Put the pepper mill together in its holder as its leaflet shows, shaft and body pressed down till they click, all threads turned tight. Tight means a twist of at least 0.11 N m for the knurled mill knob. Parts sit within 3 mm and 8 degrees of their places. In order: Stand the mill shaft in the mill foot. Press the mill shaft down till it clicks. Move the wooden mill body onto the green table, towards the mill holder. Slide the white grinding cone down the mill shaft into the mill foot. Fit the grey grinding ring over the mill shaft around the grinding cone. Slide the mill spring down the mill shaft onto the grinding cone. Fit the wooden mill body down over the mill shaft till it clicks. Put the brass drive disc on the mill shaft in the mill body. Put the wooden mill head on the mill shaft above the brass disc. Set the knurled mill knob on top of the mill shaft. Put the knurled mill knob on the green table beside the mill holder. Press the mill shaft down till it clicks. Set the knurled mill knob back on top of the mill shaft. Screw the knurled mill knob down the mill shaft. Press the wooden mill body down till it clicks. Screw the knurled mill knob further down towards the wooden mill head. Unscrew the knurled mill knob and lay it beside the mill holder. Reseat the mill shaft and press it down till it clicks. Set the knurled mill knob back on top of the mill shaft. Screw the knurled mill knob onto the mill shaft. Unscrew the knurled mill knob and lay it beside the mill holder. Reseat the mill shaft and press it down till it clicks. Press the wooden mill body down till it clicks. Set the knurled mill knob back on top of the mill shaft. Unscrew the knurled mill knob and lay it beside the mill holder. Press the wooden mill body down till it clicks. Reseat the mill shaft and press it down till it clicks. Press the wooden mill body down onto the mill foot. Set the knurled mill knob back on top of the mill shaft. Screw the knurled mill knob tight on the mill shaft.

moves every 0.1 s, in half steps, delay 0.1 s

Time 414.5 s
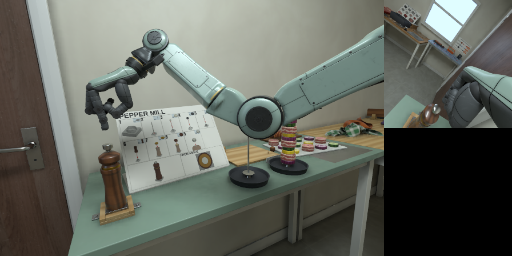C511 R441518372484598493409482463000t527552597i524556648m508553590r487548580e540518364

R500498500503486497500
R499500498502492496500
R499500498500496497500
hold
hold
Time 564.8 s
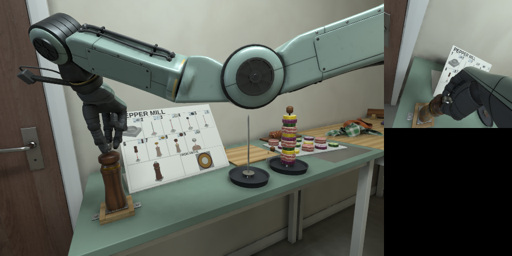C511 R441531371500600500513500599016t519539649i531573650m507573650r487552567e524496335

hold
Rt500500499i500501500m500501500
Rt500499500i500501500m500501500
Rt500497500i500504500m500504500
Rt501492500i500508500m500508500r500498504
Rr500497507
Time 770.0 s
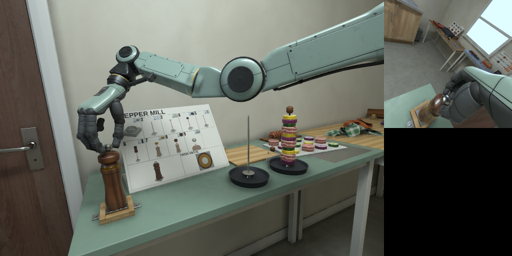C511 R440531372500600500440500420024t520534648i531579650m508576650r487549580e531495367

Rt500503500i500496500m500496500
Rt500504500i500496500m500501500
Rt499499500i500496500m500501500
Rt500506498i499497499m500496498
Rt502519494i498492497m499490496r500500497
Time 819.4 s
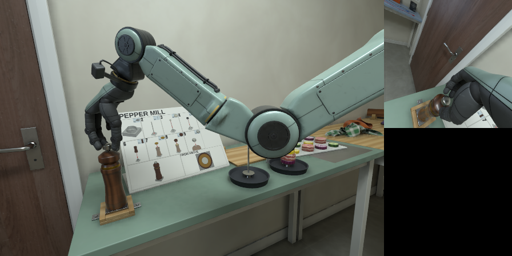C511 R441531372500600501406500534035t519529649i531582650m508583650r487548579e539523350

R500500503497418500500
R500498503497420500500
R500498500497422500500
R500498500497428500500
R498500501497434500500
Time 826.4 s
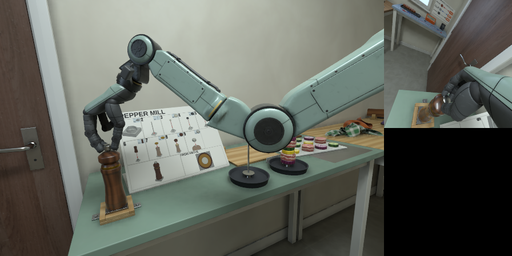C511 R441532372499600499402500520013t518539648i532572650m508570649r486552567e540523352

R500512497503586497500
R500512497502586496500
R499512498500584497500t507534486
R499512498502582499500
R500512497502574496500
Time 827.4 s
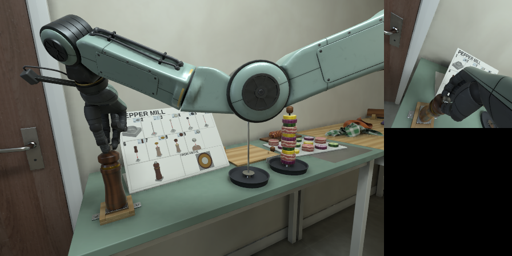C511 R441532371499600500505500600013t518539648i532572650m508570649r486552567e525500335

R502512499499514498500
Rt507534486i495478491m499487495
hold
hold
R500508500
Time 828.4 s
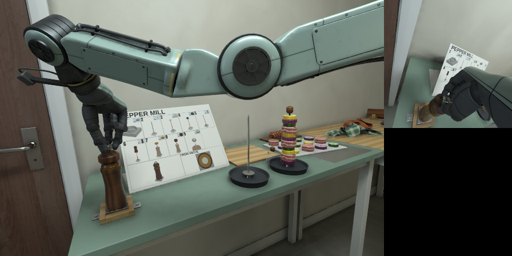C511 R441532371500600500520500598013t519539648i532572650m508570650r486552567e523492335

Rt503518494i497488496m500494497
Rt499500500i500499500m500499500
Rt500499500i500501500m500501500
hold
Rt500501500i500501500m500501500
Rt500500499i500501500m500501500
Rt500497499i500505499m500505499r500500501
Rt501493500i499509499m500511500r500498506
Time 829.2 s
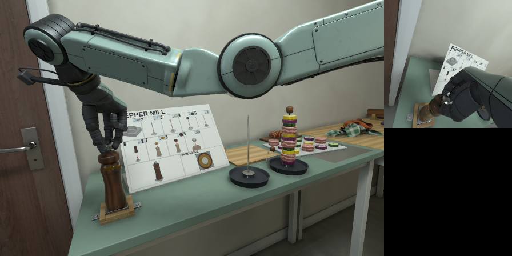C511 R441531371500600500520500598018t519536649i533575651m508572650r486552567e523492335

Rt501492500i498510499m500513500r500497508
Rt501496500i499505500m500507500r500497508
Rt500499500i499500500r500499506
Rm500499500r500500504
Rr500500503
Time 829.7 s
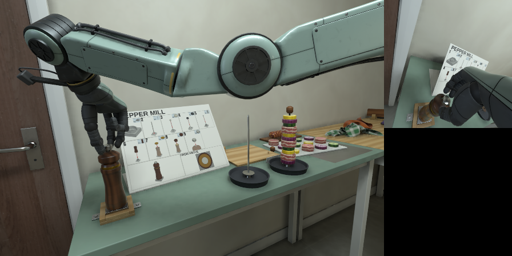C511 R441531371500600500520500598035t520529648i531583650m508584649r487548577e523492335

hold
hold
R500500500500484500500
R500498500500466500500
R501500502500458500500
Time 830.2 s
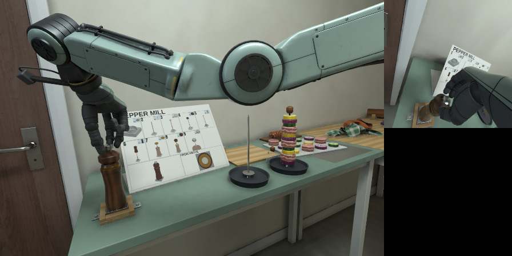C511 R440531371500600500507500600035t520529648i531583650m508583650r487548580e525499335

R501500502500450500500
R500500500500444500500
R500500500500440500500
R501500502500432500500
R501500502498424501500
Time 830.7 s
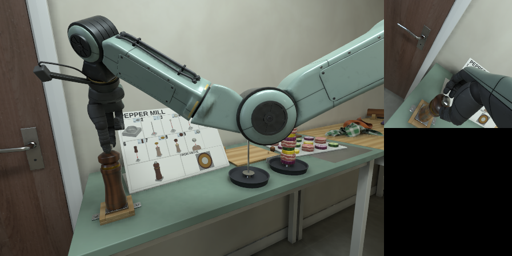C511 R441531371501600500453500588035t520529648i531583650m508583650r487548580e533516338

R501500502498418501500
R501500502498416501500
R500500503498414501500
R500500503498416501500
R500500503497416500500
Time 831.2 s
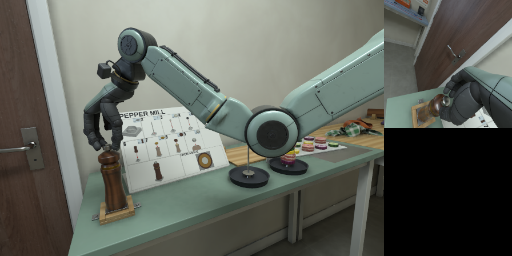C511 R441531372500600501403500526035t520529648i531583650m508583650r487548580e539523350

R498500501497418500500
R498498501497420500500
R500498500497424500500
R500498500497428500500
R498498501497432500500
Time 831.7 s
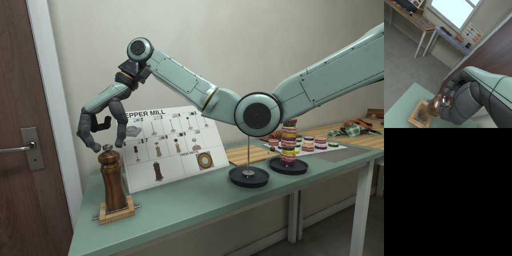C511 R440531372500600501412501453035t520529648i531583650m508583650r487548580e536512362

R500498503497440500500
R501498502497450500500
R502498499497460500500
R502498499499478498500
hold
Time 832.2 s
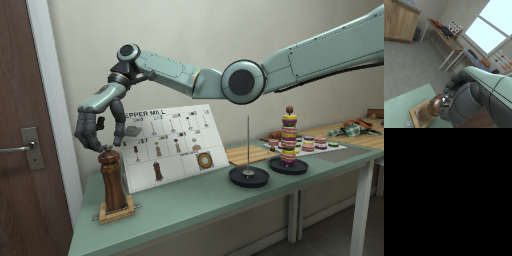C511 R440531372500600500440500420035t520529648i531583650m508583650r487548580e531495367

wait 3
Rt500502500i500498500m500498500
Rt500504500i500496500m500496500
Ri500496500m500496500
Rt500504500i500496500m500496500
Rt500503500i500496500m500496500
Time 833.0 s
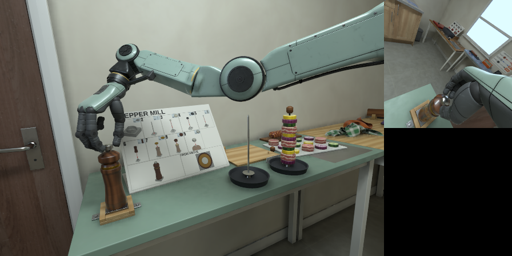C511 R440530372500600500440500420027t520533648i531579650m508579650r487548580e531495367

Rt500503500i500496500m500496500
Rt500503500i500496500m500495500
Rt500504500i500496500m500496500
Rt500499500i500501500m500495500
Ri500501500m500495500
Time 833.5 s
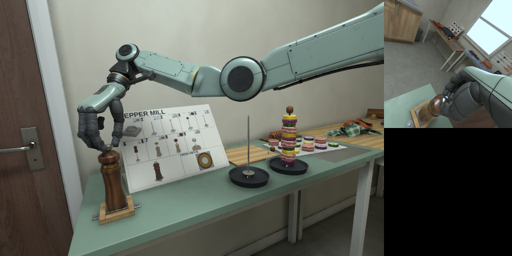C511 R440530372500600500440500420019t520536649i531574650m508573650r487548580e531495367

Rt500509498i499495499m500497499r500500499
Rt502523493i498489497m500493496r500500497
Rt502522494r500500496
Rt501518494i499491497
R500500500t502521493i499489496m499491496r500500497
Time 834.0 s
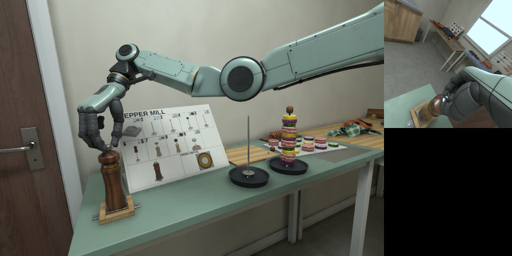C511 R440531372500600500440500420016t520538648i530573650m508572649r487548577e531495367

Rt502523492i498488496m499490495r500500497
Rr500500497
Rr500501497
R500498500r500501497
R500496500
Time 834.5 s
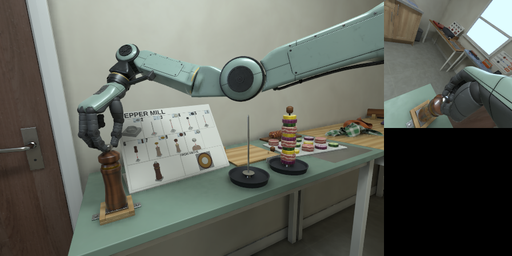C511 R440531372500600500440500420015t520538648i531573650m508572649r487549572e531495367

R500494500r500501497
R500496500
hold
R500498500i498487496r500502499
hold
hold
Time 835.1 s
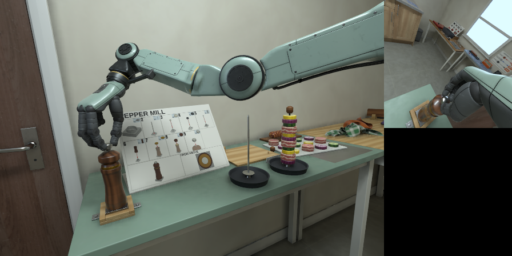C511 R440530372500600500440500420015t520538648i531573650m508572649r487551568e531495367

hold
R500496500
R500494500
hold
hold
R500502500t503526491i498486495m500489495
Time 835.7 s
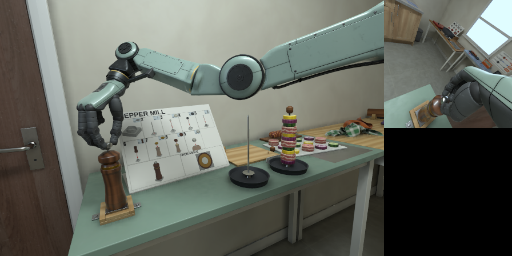C511 R440529372500600500440500420015t520538648i531573650m508572649r487552568e531494367

R500504500t503529489i497484494m500487494
R500504500t504532487i497482493m499486493
R501504502
hold
hold
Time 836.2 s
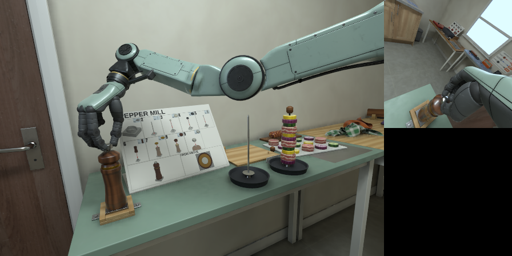C511 R440530372500600500440500420014t520539648i531573650m507571649r487552568e531495367

hold
Rt503528489i497484494m500487494
Rt501513496i498493498m500494498
R500500500t500499500i499500500m500501500
Ri500501500
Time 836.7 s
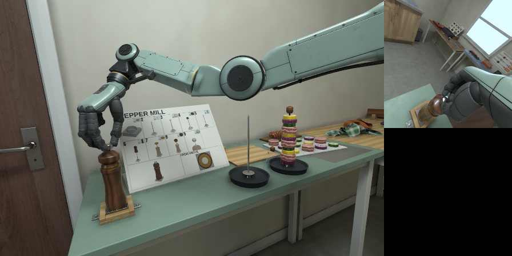C511 R440530372500600500440500420016t519538648i531574650m507572649r487552568e531495367

hold
Rt500500499i500501500m500501500
Rt500499500i500502500m500502500
Rt500495500i500506500m500506500r500499502
Rt500491500i499510499m500511500r500498506
Rt500491500m501511500r500497508
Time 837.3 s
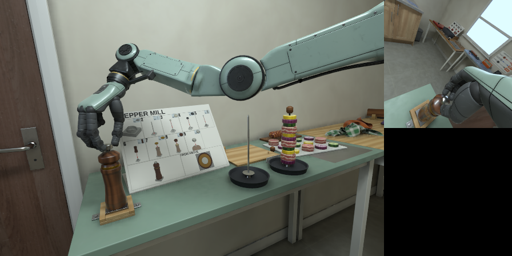C511 R440530372500600500440500420029t519532648i531580650m507579649r487551570e531495367

Ri499505500m501507501r500498508
Rt500498501r500499506
hold
hold
Rr500500501
hold
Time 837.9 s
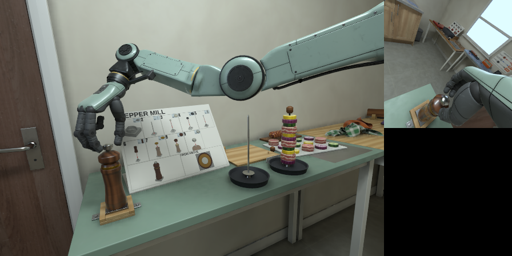C511 R440530372500600500440500420040t519527649i531585650m508586650r487549579e531495367

hold
R500486500t500498500i500502500m500501500
R500470500t500495500i500505500m500505500
R500460500498502501500t500492500i500508500m500508500
R503456500496506501500t500490500i500510500m500510500
R504448505491514502500t500489500i500511500m500511500
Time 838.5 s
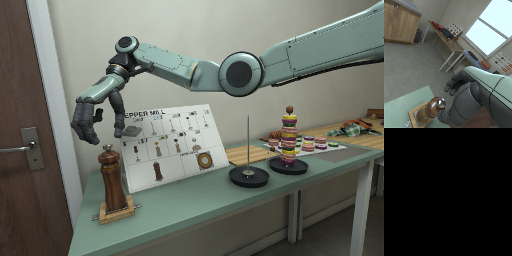C511 R440522372500600498438498422055t519519649i531593650m508594650r487549580e530492368

R504440505486522502500t500490500i500509500m500509500
R505432506481526503500
R507426508480528504500
R508426506479530503500
R508426506479532503500
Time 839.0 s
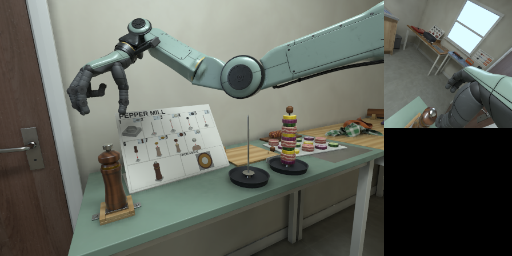C511 R442503373494598482421485441074t519510649i531602650m508603650r487549580e533494372

R505428506479530503500
R505430506477530504500
R508436506478530505500
R510448505480530504500
R510462505479532503500
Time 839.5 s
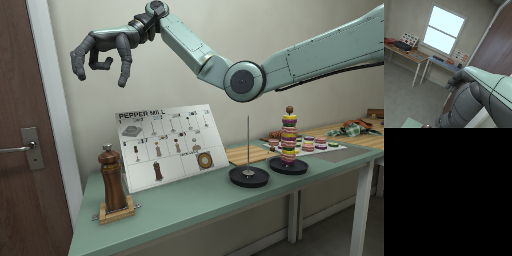C511 R443486374484593468409473468074t519510649i531602650m508603650r487549580e535496375

R510476505479532503500
R511490504480530504500
R510502502480530504500
R510514502480530504500
R513522502481530503500
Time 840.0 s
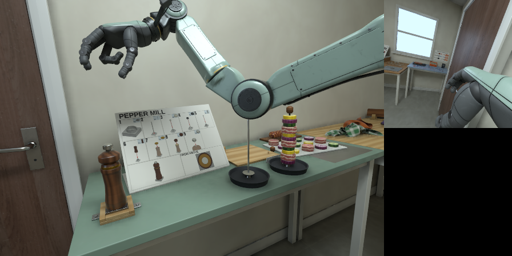C511 R445482375467584456406467507074t519510649i531602650m508603650r487549580e541511374

R513532502481532503500
R511538501481532503500
R513546500481530503500
R513552500480530504500
R513556500481530506500
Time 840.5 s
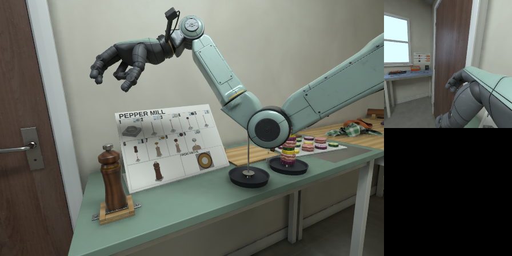C511 R448493375450574454414468541074t519510649i531602650m508603650r487549580e551530367

R514560498483532504500
R514568498481532503500
R514572498481532503500
R513576500481532503500
R514580498481530503500
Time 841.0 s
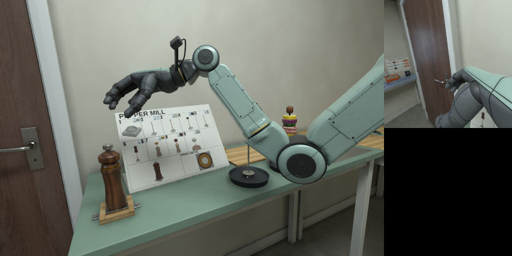C511 R451509375436564459431474568074t519510649i531602650m508603650r487549580e562544357

R513586497481532503500
R513588497481532503500
R513592497481532503500
R513596497484532503500
R513596497484530503500
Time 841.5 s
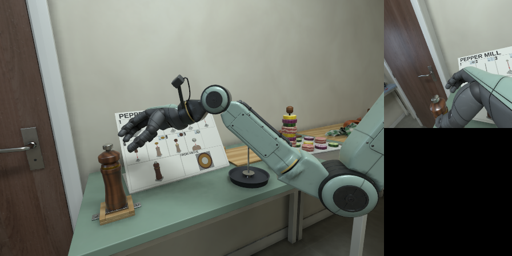C511 R455536375422555471459488590074t519510649i531602650m508603650r487549580e582559342

R513588497484528503500
R510574497486524502500
R509560498490520501500
R506546500493514501500
R504530499496508501500
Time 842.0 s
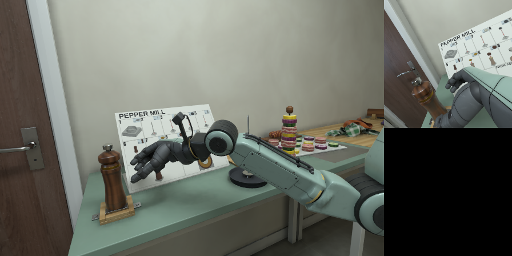C511 R457553375416550481477498597074t519510649i531602650m508603650r487549580e591563337

R502514499497504500500
R500504500
hold
hold
hold
R485502497
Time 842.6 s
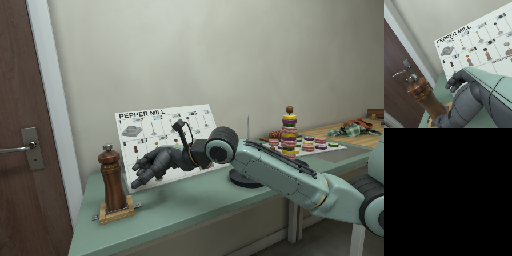C511 R458556375415550483480500598074t519510649i531602650m508603650r487549580e592563336

R468506493
R455510491
R451512489
R457508490
R464506492
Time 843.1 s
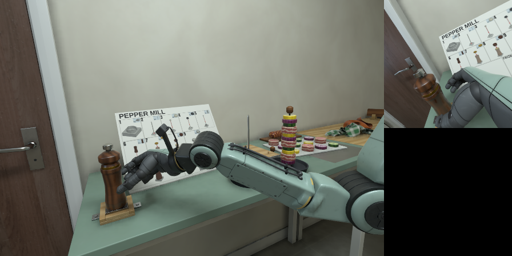C511 R446559373415550483480500598074t519510649i531602650m508603650r487549580e583560337

R474504494
R480502496
hold
hold
hold
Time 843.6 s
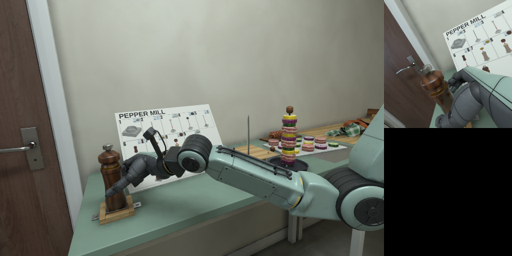C511 R442559372415550483480500598074t519510649i531602650m508603650r487549580e580559337

hold
Rt501502500i500498500m500498500
Rt501505500i500495500m500495500
hold
Rt500504500i500495500m500495500
Rt500503500i500495500m500494500
Rt500503500i500495500m500494500
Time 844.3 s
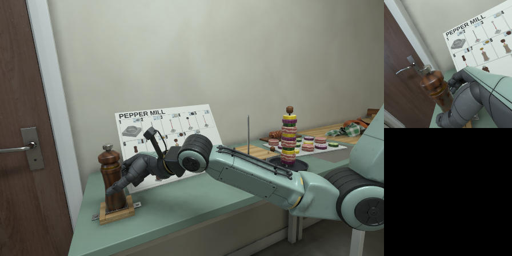C511 R442559372415550483480500598062t520515649i531596650m508596650r487549580e580559337

Rt500504500i500495500m500494500
Ri500495500m500494500
Rt500504500i500495500m500494500
Rt500504500i500495500m500494500
Rt500505500i500495500m500498500
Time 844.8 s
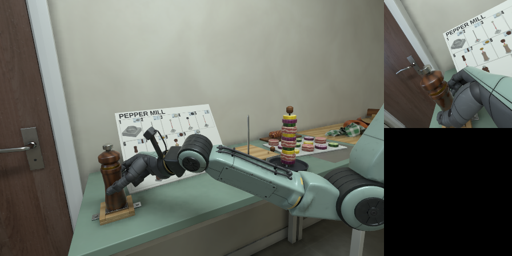C511 R442559372415550483480500598048t520520649i530588650m508587650r487549580e580559337

Rt499505500i500495500
Rt499505500i500495500m500500499
Rt500501500i500499500m500498500
Rt501513497i499494498m500492497r500500499
Rt502526493i499487496m499486495r500500496
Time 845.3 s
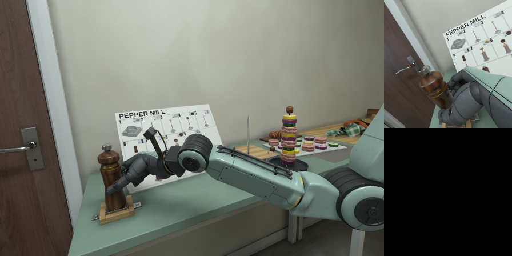C511 R442559372415550483480500598042t520524649i531585650m508586650r487549579e580559337

Rt503536489i498482495m499482493
Rm499483494r500500496
Ri498482495m499482494r500500497
Rr500500497
Rr500501497
hold
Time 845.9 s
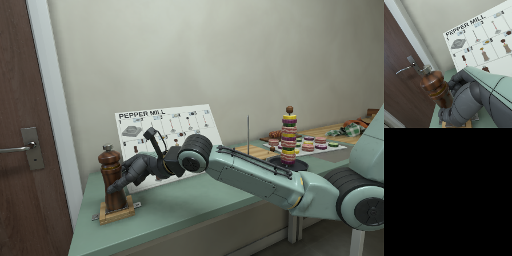C511 R442559372415550483480500598039t519526648i530584650m508585649r487549573e580559337

Rr500501497
hold
R500496500r500501497
R500494500
R500492500
R500492500r500501499
R500492500
